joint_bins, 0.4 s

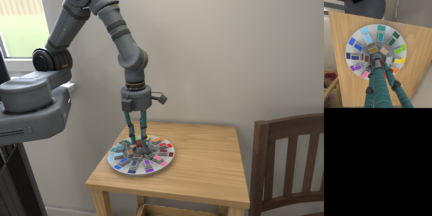R joints -64 100 35 118 -8 31 113, 393 -51 65, -1 0 -100, -40 92 1, 31. Torso joints 761. Base. Camera 307 -753 500, 22 89 -41, 97 -26 -4

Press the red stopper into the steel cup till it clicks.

128 128 138 127 130 118 131 47 128 128 128 128
